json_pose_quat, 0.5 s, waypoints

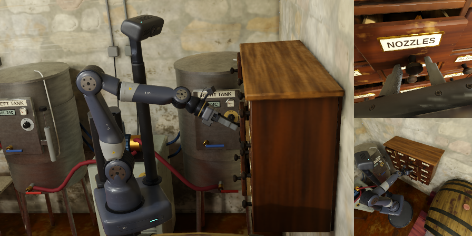R 263 413 1287, 51 71 -48, 86 -44 25, 44. Camera 1498 -195 1860, -89 28 -36, 33 94 -9
{"arm": {"position": [0.263, 0.413, 1.287], "rotation": [0.164, -0.699, -0.502, -0.482], "gripper": 0.044}}

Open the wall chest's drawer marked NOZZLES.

{"arm": {"rotation": [0.164, -0.701, -0.500, -0.482], "gripper": 0.023}}
